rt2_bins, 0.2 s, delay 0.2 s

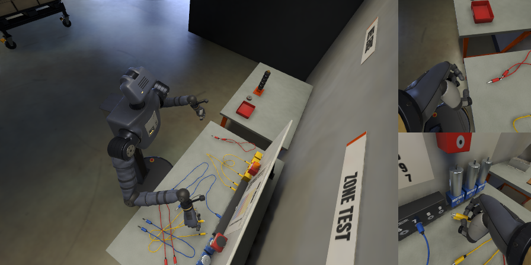R 562 -362 136, 46 14 -87, 30 -95 1, 2, tips 18 34 106, 19 57 108, 6 45 63, -10 43 56, -22 42 51. L 362 375 139, 45 -43 -78, -9 -89 44, 14, tips 17 -26 106, 17 -67 108, 7 -44 74, -10 -40 66, -21 -39 60. Base. Camera 489 -573 1311, -8 57 -82, 95 30 11

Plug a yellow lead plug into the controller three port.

0 122 124 166 132 120 137 255 128 129 128 128 127 128 128 128 128 128 128 128 128 128 128 128 128 128 128 128 128 218 128 128 128 128 128 128 128 128 128 128 128 128 128 128 128 128 128 128
